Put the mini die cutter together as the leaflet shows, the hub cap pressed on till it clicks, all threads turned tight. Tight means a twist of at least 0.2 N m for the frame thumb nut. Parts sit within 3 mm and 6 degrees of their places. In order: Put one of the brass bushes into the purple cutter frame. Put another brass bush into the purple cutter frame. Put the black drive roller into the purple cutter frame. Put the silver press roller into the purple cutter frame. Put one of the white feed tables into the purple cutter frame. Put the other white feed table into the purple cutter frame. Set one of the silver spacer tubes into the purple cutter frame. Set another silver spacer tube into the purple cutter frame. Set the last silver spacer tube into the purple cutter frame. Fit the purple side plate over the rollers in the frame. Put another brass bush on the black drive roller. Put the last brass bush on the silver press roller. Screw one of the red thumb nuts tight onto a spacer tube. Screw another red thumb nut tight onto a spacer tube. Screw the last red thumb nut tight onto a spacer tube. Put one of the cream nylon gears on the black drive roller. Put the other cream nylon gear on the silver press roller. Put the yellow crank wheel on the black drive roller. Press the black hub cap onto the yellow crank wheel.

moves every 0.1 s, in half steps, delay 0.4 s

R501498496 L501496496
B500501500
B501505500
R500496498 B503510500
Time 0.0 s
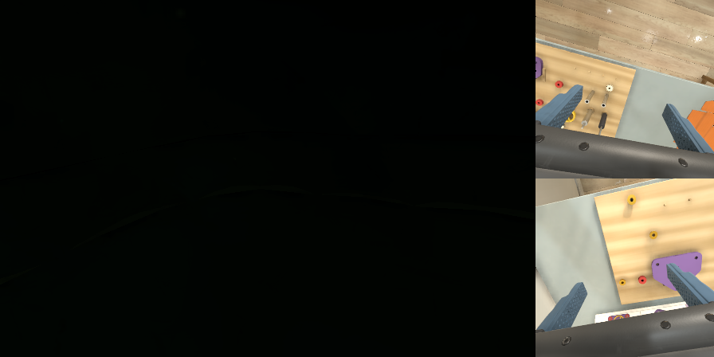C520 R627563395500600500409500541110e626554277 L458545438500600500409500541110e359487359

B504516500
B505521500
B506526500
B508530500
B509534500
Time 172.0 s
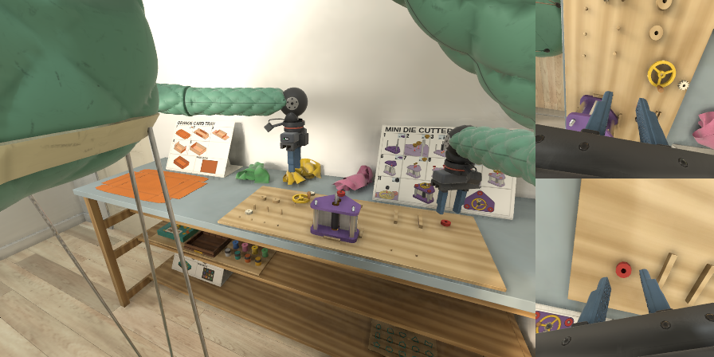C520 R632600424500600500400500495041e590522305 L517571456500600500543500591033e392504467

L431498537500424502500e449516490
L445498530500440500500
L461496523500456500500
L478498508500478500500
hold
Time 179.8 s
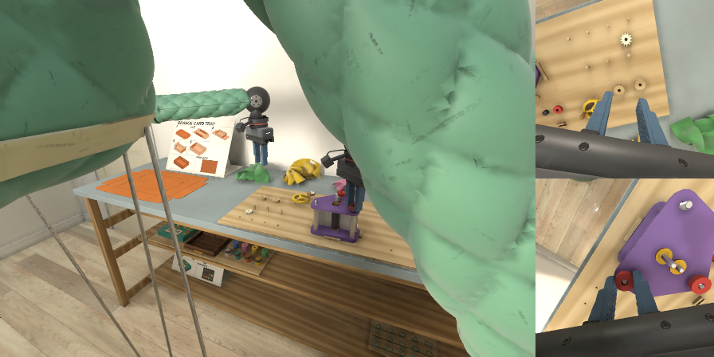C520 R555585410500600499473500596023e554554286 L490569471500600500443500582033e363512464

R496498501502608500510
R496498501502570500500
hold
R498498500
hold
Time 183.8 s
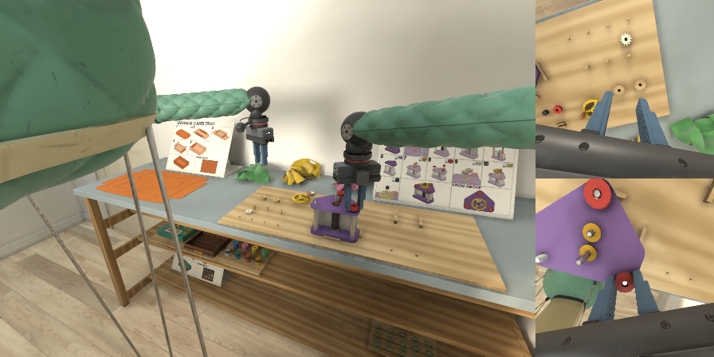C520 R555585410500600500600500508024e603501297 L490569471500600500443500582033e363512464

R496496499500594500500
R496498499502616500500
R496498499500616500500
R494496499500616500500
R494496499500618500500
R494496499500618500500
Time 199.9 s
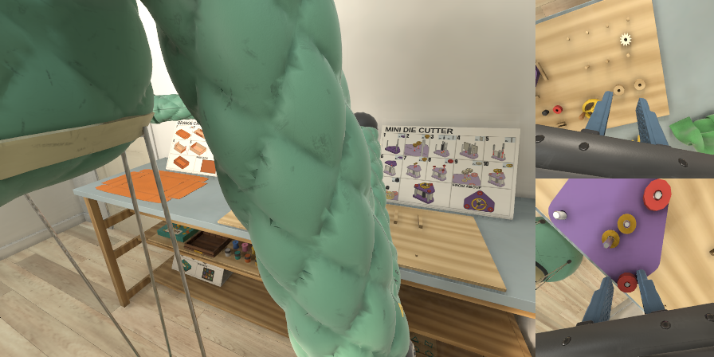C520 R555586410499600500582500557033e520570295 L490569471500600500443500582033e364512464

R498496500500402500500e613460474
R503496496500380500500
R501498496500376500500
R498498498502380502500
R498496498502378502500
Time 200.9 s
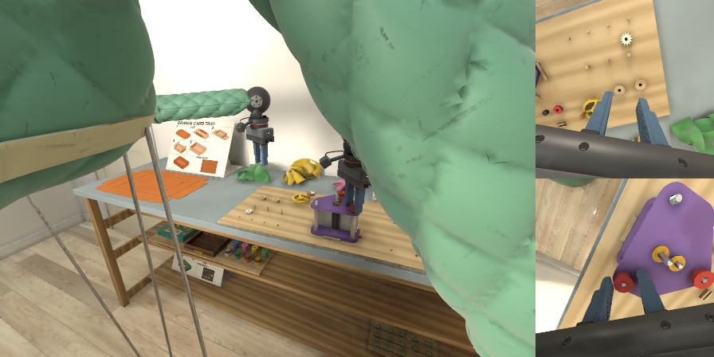C520 R555586410500600500462500593033e556553286 L490569471500600500443500582033e364512464

R498496498502378502500
R498496500502378500500
R498496500500380500500
R496496499500380500500
R498496498500380502500
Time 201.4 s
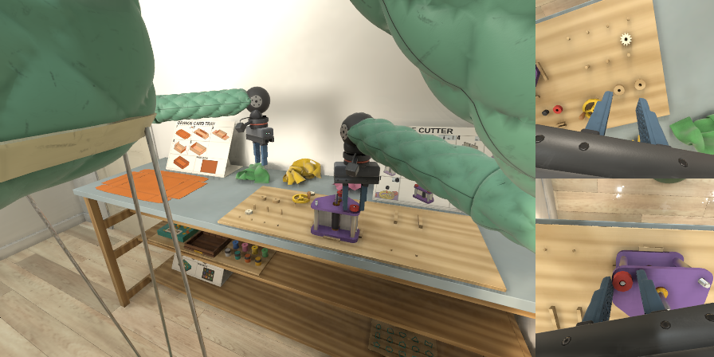C520 R555586410500600499400500508033e578535286 L490569471500600500443500582033e363512464

R498496498500382502500
R498496500500380500500
R496496499500380500500
R496496499500380500500
R498496498500382500500
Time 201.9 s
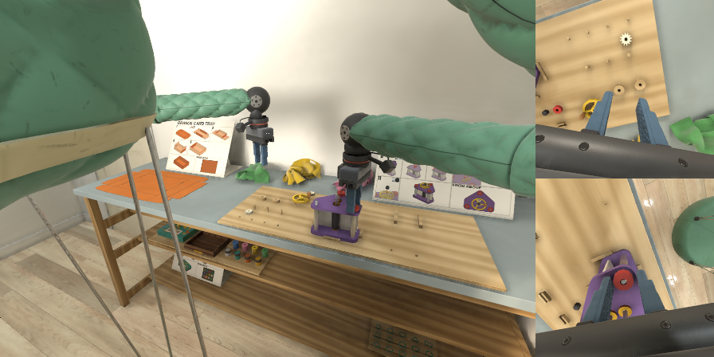C520 R555586410500600499449500414033e591519290 L490569471500600500443500582033e363512464

R498496498500382502500
R498496500500386502500
R498496500500388500500
R496496499502384500500
R498496498500388500467
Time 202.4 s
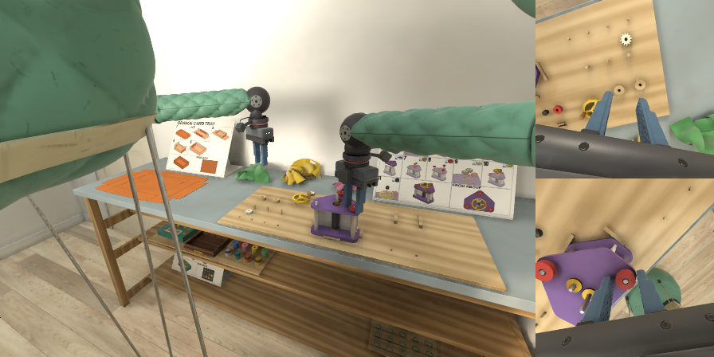C520 R555586410501600500553500415033e599508294 L490569471500600500443500582033e363512464

R498496498500420500500
R496496499500464500500
hold
hold
hold
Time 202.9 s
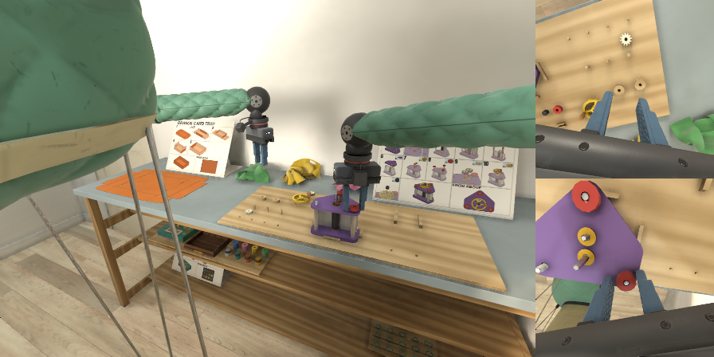C520 R555586410501600500600499501024e604500297 L490569471500600500443500582033e363512464

R496496499500548502500
R496496499500594500500
R494496499500616500500
R494496499500618500500
R496496501500618500500
R496496501500616500500e475544495
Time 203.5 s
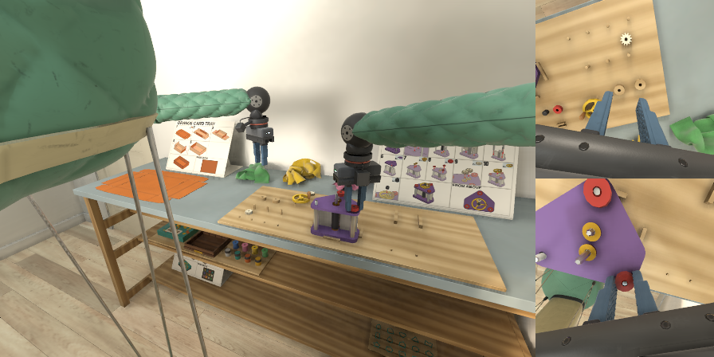C520 R555586410500600500600500498023e604500297 L490569471500600500443500582033e363512464

R496496501500616500500
R496496501500618498500
R496496501500618498500
R496496501500616500500
R496496501502616500500
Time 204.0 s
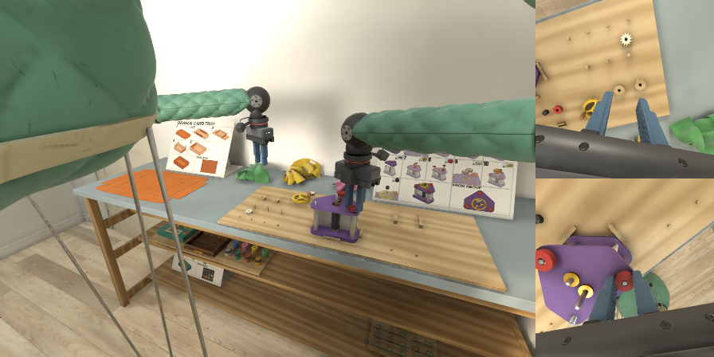C520 R555586410500600500548500412023e599508294 L490569471500600500443500582033e363512464

R496496501502616500500
R496496501500618500500
R496496501500616498500e452560496
R496496501500618498500
R496496501502618500500
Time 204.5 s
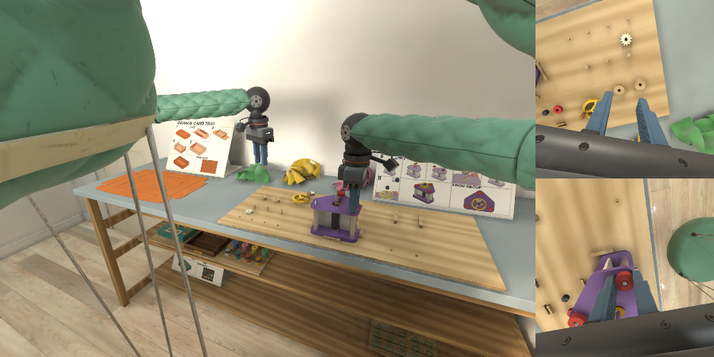C520 R555586410500600499447500415023e593518290 L490569471500600500443500582033e363512464

R496496501502616500500
R496496501502616498500
R496496501502618498500
R496496501500618500500
R498496502500618500500
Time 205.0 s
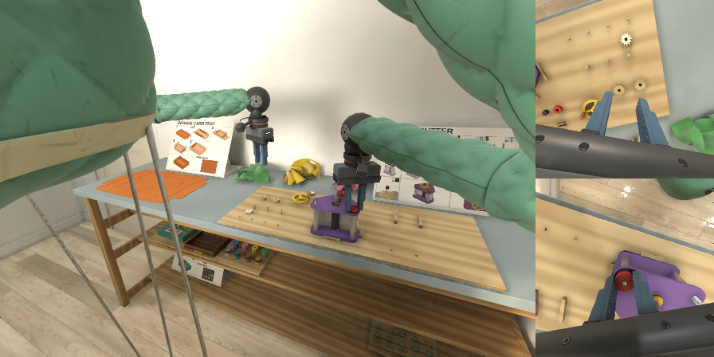C520 R555586410500600499400500504023e581531287 L490569471500600500443500582033e363512464

R498496502500618500500
R496496501502618498500
R496496501502618498500
R498496502500618500500
R498496502500610500500
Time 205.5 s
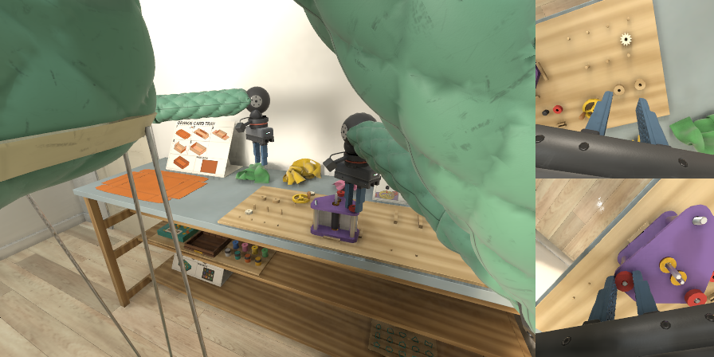C520 R555586410499600499454500589023e563548285 L490569471500600500443500582033e363512464

R498496500500574498500
R500496500502534498500
R500496500
hold
R500496500500504500510
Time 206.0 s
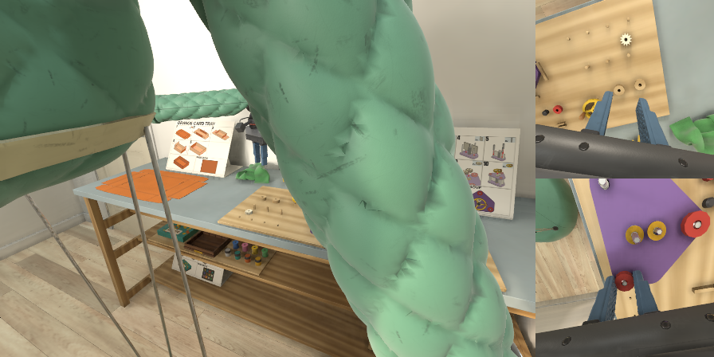C520 R555586410499600499551501586025e535564290 L490569471500600500443500582033e363512464

R500496500500504500509
hold
hold
hold
hold
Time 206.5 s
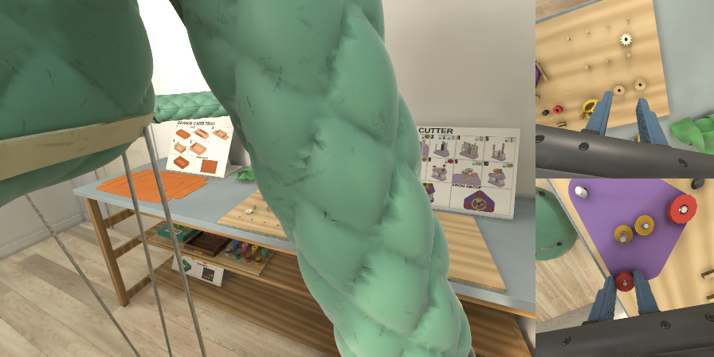C520 R555586410499600500562500579025e531566291 L490569471500600500443500582033e364512464

hold
hold
R502472498500498500500 L507478497500494500500
R509448498500492498500e551480512 L515466495500490500500
R529448498500482498500e604454499 L530480492500482500500
R552466494500470500500e631434488 L543510488500472500500
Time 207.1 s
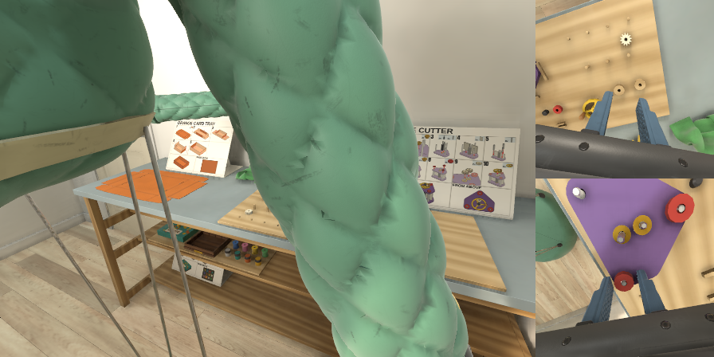C520 R555586410499600500563500578034e530566291 L490569471500600500443500582033e364512464

R577474493500458502500e627428489 L558528485500466500500
R591478492500448502500 L562534484502464500507
R600476492502442502500 L562536484502462500500
R598476491502442500500 L558536485500460498500
R595474493500444500500 L558534485500462498500
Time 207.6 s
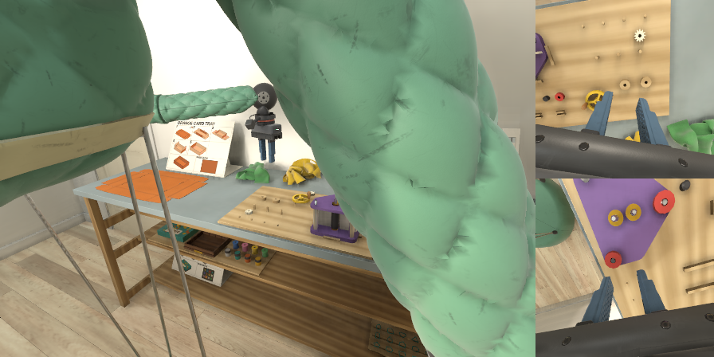C520 R563576410500600500549500587034e548558289 L498567470500600499430501572033e370513464

R597476493500442500500 L559536483500462498500e573524470
R599480494500442500500 L560536484502462500500e575520470
R602482492500442498500 L562538486502460500500e579522465
R595486493500446498500 L562538484500462498500e577522463
R585490493502450500500 L560538486500462498500
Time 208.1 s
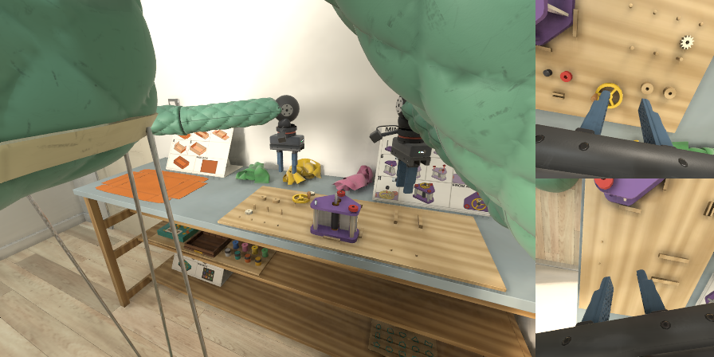C520 R590571408499600500499500600034e572540284 L515577466500600499410500544040e387522457

R566492495502460500500 L560540486500462498500
R548492495500472498500 L559542483502464498500
R521494496500484498500 L556542485502464500500
L554542486500466500500
R496496499 L543532490500474498500
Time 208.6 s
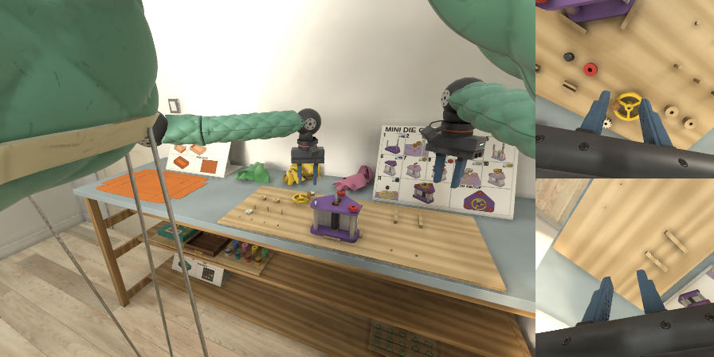C520 R615569407499600500451500587034e587524283 L532589462500600499400500508040e404528448

L528520491502482498500
L513508495502490498500
hold
hold
hold
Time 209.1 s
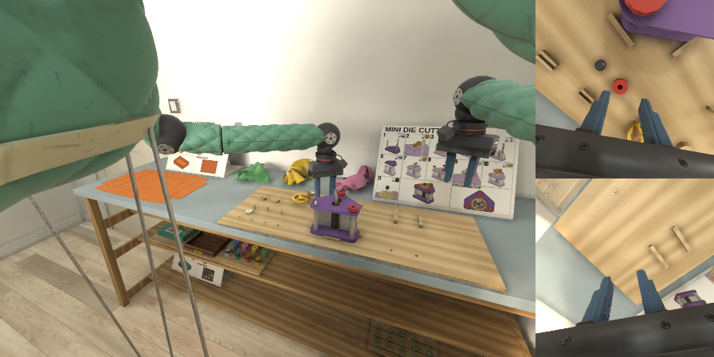C520 R620569406500600500443500582034e590520283 L546600459500600499402500480040e421531437

L498516500
L498532500e527496489
L498536498e527496489
L498526500
L498520498
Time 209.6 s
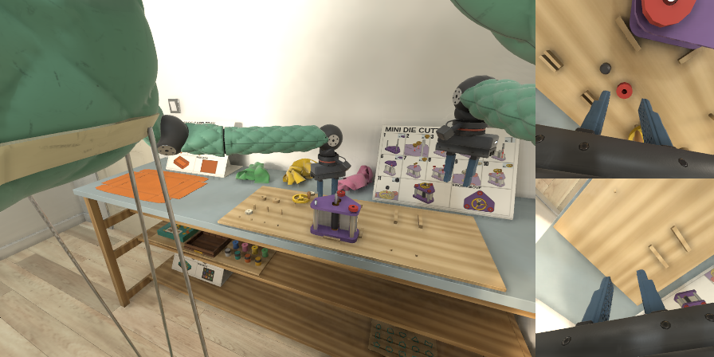C520 R620568406500600500443500582034e590520283 L547601459500600500403500477040e423532435

L498512500
L498504498
L496500499
hold
L498496500500500500460
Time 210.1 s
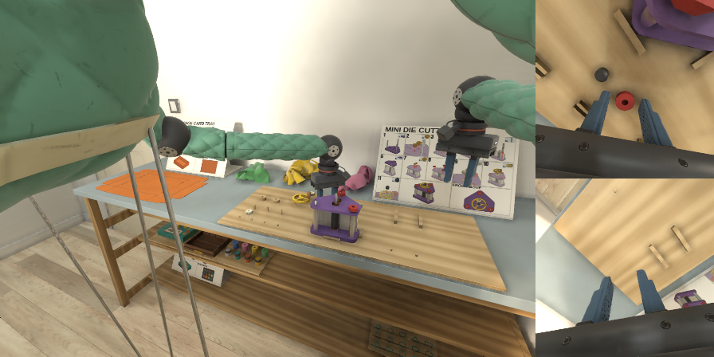C520 R620569406500600500443500582034e590520283 L548609459500600500403500477040e424533434

hold
hold
L496498499
hold
hold
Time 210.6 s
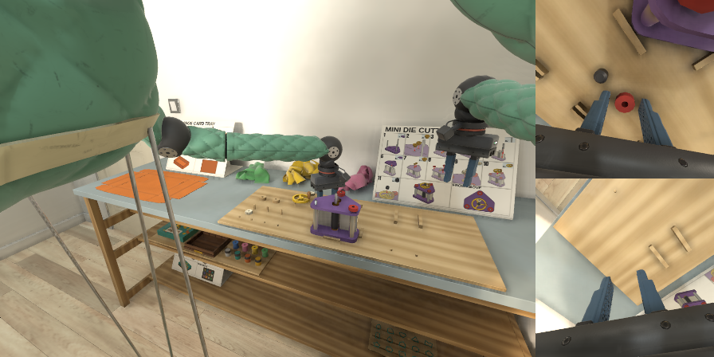C520 R620568406500600500443500582034e590520283 L548610459500600500403500477037e424533433

L495468495500496500500
L491440486500492500500
L484424468500484500500
L475422450500474500500e481508502
L469424441500468500500e480512498
L470426437498468500500
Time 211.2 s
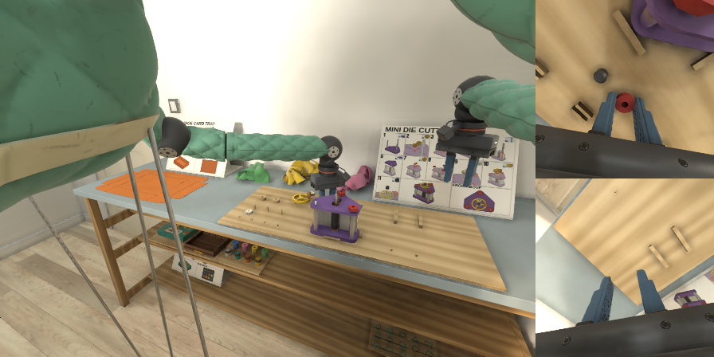C520 R620569406500600500443500582034e590520283 L547608458500600500403500476024e424533433

L469436432498466502500
L469448432500464502500
L468462434500466502500
L468472434500466500500e492528470
L470478437500468500500e492526470
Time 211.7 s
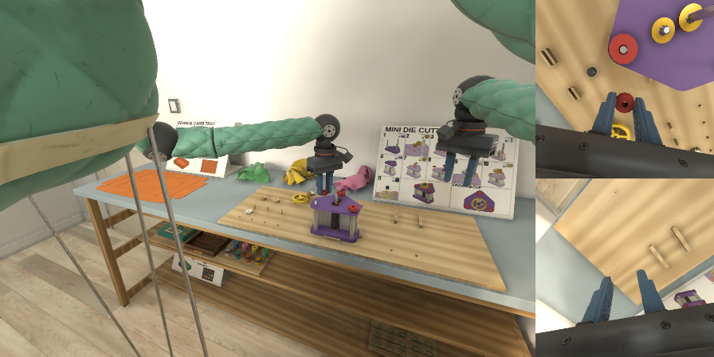C520 R620568406500600500443500582034e590520283 L542589446501600500411501455024e414537434

L470480445500470502500e496524469
L476484456500476502500e502518472
L484488468500484500500
L491492484500492500500
hold
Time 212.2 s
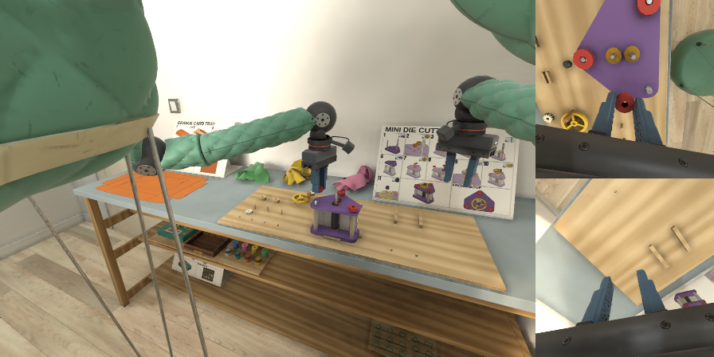C520 R620568406500600500443500582034e590520283 L534579429500600500429501429024e409545427

hold
hold
L498512498
L498526498
L498528498
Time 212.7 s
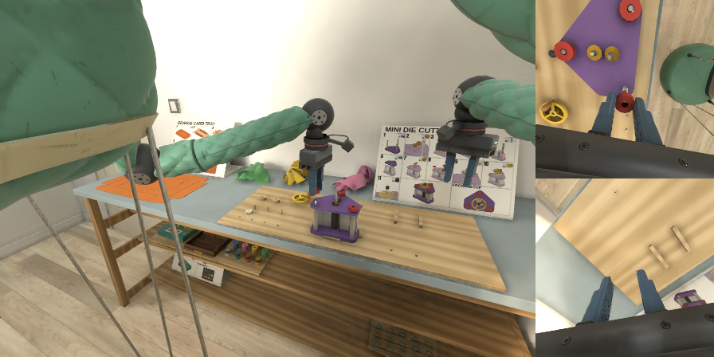C520 R620568406500600500443500582034e590520283 L531577423500600500439500421024e407549422

L498520500
L498516500
L498514500
L496508499
hold
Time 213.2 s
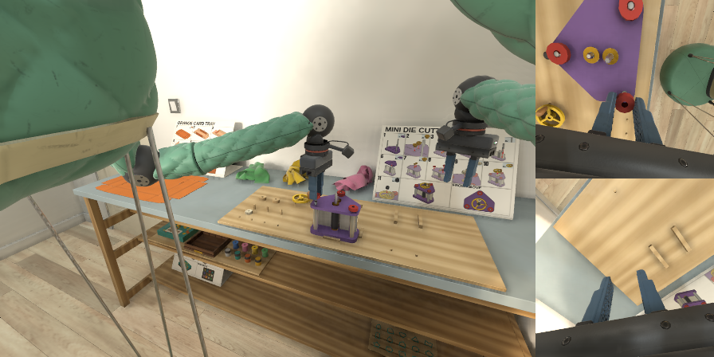C520 R620568406500600500443500582034e590520283 L531582422500600500439500421024e406550421

hold
L498500500500546500500e507474538
L498500500500592500500
L496500499500612498500e505442575
L498500500500616498500
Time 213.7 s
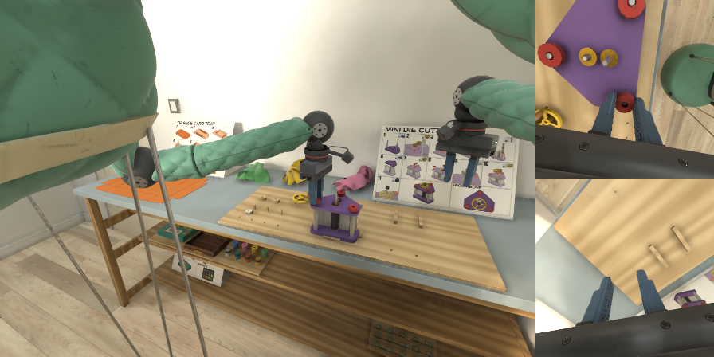C520 R620568406500600500443500582034e590520283 L531585422500600500439500421024e406551420

L498500502500618500500
L498500500502614500500e516440562
L498500500502614498500
L498500500500614498500
L498500500500616500500e521440547
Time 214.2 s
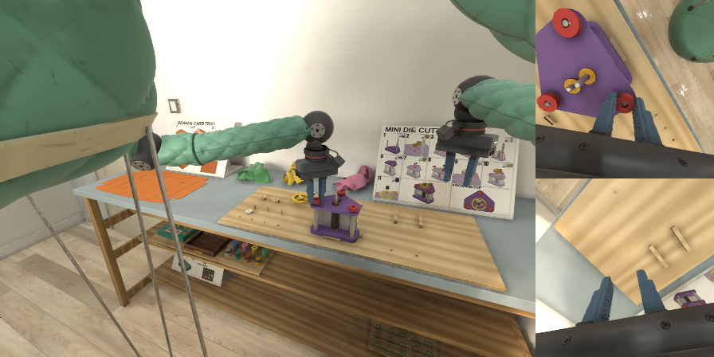C520 R620568407500600500443500582034e590520283 L531585422500600500401500483023e405540434

L498500500502614498500
L498500500502616498500
L498500500500614500500e526442534
L498500500500614500500
L498500500502614498500
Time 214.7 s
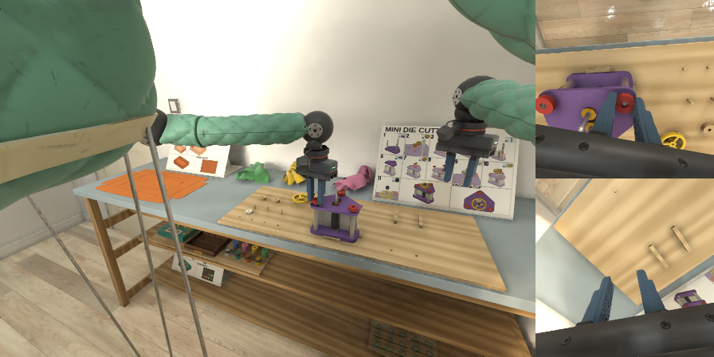C520 R620568406500600500443500582034e590520283 L531585422500600499435500576023e407525449

L498500500502616498500
L498500498500614500500e530446522
L498498498500614500500
L498498498500616498500
L498498498500614498500
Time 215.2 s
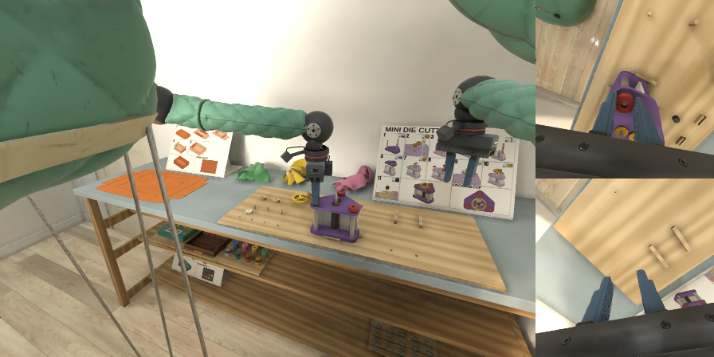C520 R620568406500600500443500582034e590520283 L531585423500600500534500594023e411510459

L498498498500616498500e531454510
L498498498500614498500
L498498498500614498500
L498498498500614498500
L496498497500614498500e530462504
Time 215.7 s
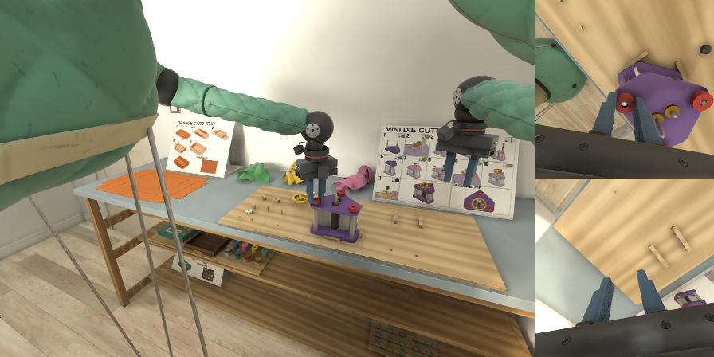C520 R620569406500600500443500582034e590520283 L531585423500600499599500517023e416497464

L496498497500612498500
L496498497500608498510
L496498499500570500500
hold
hold
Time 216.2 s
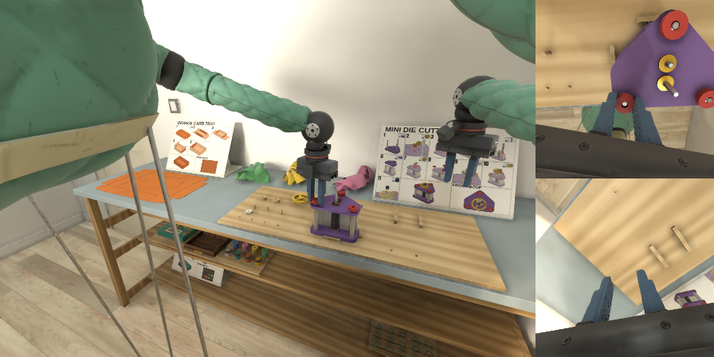C520 R620569406500600500443500582034e590520283 L531585423500600499565500424023e421485467

L498498500500500498500
hold
hold
L496496497
hold
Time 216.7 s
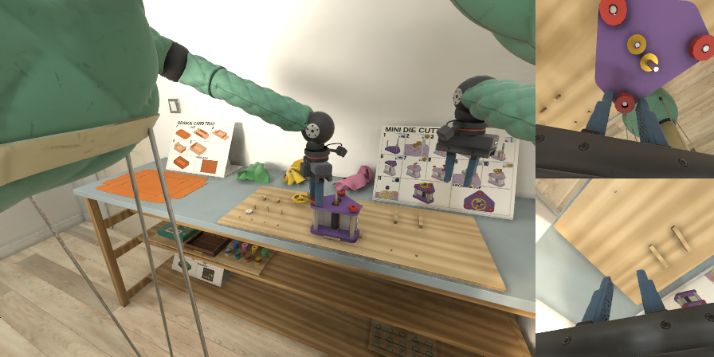C520 R620568406500600500443500582034e590520283 L531586423499600500518500402033e424480468

L498496500500492500500
L498496500500452500500e504518493
L496498499500410500500
L496498499500392500500
L496498499500386500500e491544486
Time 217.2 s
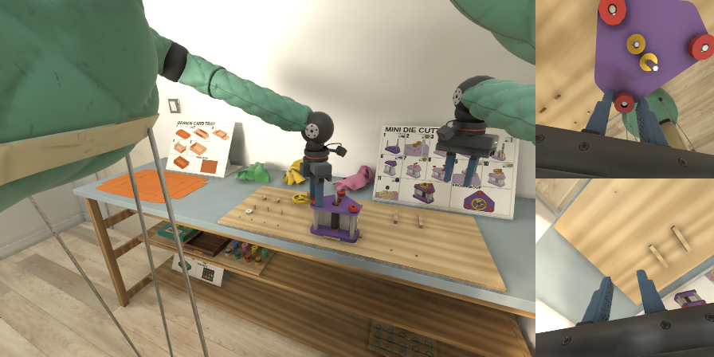C520 R620568406500600500443500582034e590520283 L531586422500600500519500402033e424480468

L498498498500384500500
L498496498500386500500
L498498500500386500500
L498498500500386500500e491546482
L496498499500386500500
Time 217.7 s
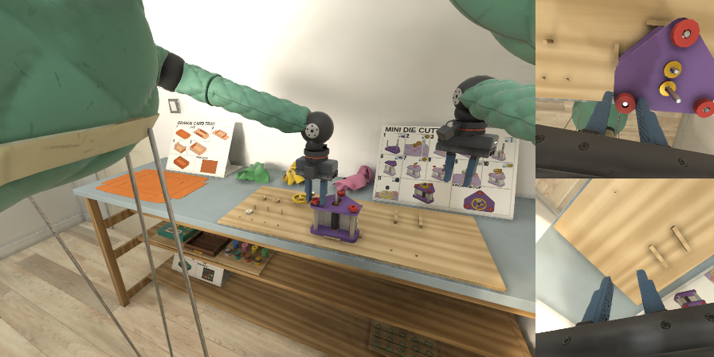C520 R620568406500600500443500582034e590520283 L531585423500600499587500450033e420488467

L496496497502384500500
L496498497500384500500
L498498498500380500500e494554470
L498498500500382500500
L498498500500380500500
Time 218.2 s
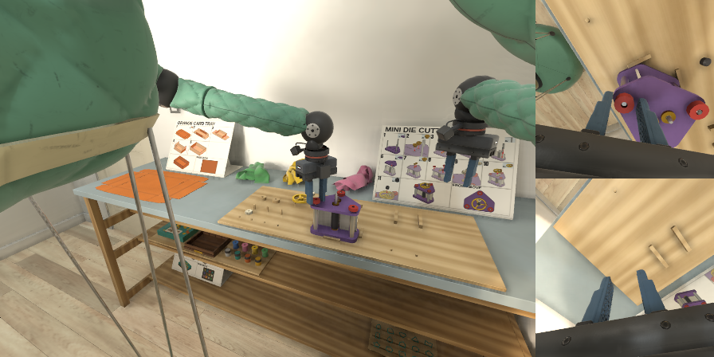C520 R620568406500600500443500582034e590520283 L531586423500600499587500550033e415499464

L496498499500378500500
L496498499500378500500e498556459
L498498498500378500500
L498498500502380500500
L496498497500380500500e502558449
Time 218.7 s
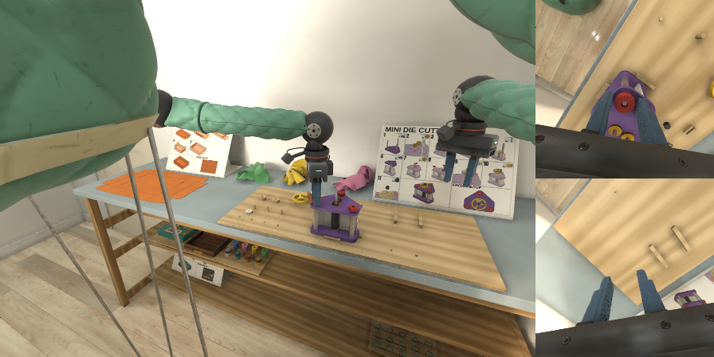C520 R620568406500600500443500582034e590520283 L531585423501600499496501600033e410514457

L498498498500380500500
L498498500500380500500
L498498498502380500500e507556434
L496498499502378500500
L498496498500380500500e512552429
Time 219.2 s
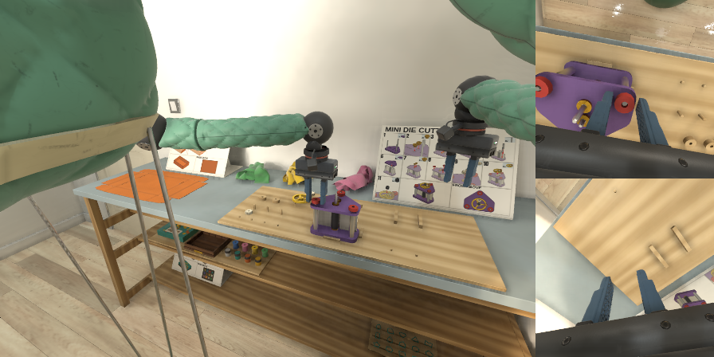C520 R620568406500600500443500582034e590520283 L531585423500600500408501540033e406530445

L498498498500378500500
L498498500502380500500
L496498497502408500467e519534435
L496498497502454500500
hold
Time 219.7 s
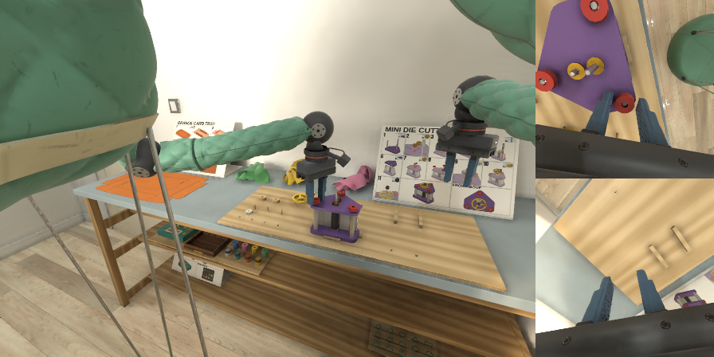C520 R620568406500600500443500582034e590520283 L531585422500600499424499435033e405546428

L498498500500500500500
hold
hold
L498498500502550498500
L498498500500598498500e501454574
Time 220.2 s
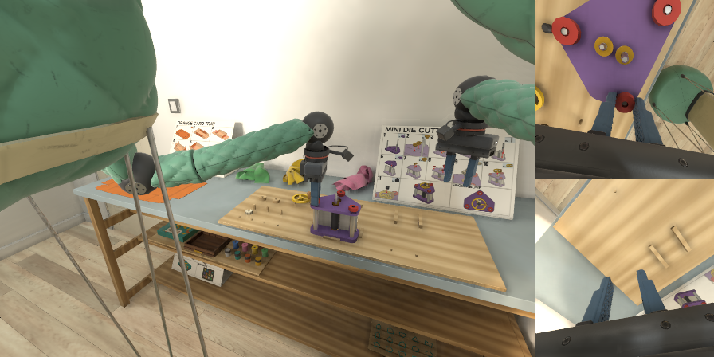C520 R620568406500600500443500582034e590520283 L531585422500600500467499406024e406554415

L498496500500618500500
L498496500502624500500e508436583
L498496500502622498500
L498496500500624498500e512434574
L498496500500622500500
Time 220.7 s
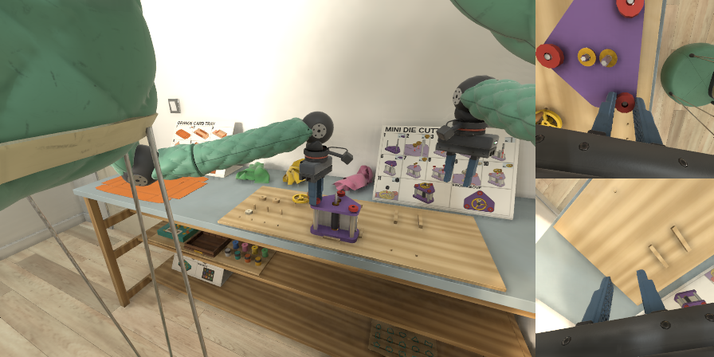C520 R620568406500600500443500582034e590520283 L531586422500600499429500429024e405550422

L498496500500624500500
L498496500500622500500e519434555
L498496500500620498500
L498496500500622498500
L498494500500624498500e526436542
